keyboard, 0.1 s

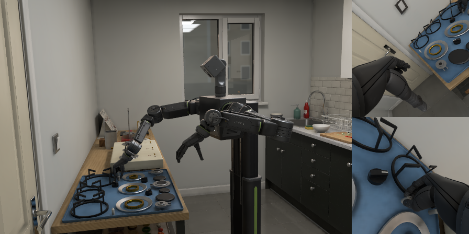R -353 579 1696, 0 100 0, -100 0 2, 4, tips 13 30 104, 20 46 105, 5 48 106, -8 34 51, -18 33 46. L 49 351 1230, 0 100 0, 100 0 10, 81, tips 13 10 103, 18 -89 104, 3 -90 105, -11 -90 102, -24 -88 86. Base. Camera 609, 0 14 99, 100 3 0

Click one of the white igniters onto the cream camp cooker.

R> r4 s1 x4
